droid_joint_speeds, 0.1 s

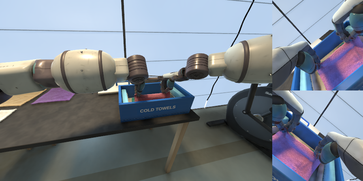R joints 0 117 36 121 63 -44 61, 753 -313 112, 19 -1 -98, 97 12 19, 0, tips 21 57 149, 32 66 153, 6 68 153. L joints 137 21 -91 109 52 -81 80, 760 -132 111, 19 0 -98, -96 19 -18, 0, tips 22 -51 152, 29 -72 154, 6 -70 152. Torso joints 250. Base. Head -11 29. Camera 276 -18 404, 86 -17 -48, -20 -98 0

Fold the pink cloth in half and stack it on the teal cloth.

[0.00, 0.01, 0.00, 0.00, 0.00, 0.00, 0.01, 1.00, 0.000, 0.000, 0.000, 0.000, 0.000, 0.000, 0.000, 0.000, 0.000, 0.00, 0.01, 0.00, 0.00, 0.00, 0.00, 0.00, 1.00, 0.000, 0.000, 0.000, 0.000, 0.000, 0.000, 0.000, 0.000, 0.000, 0.001, 0.000, 0.000, 0.00, 0.00, 0.00]
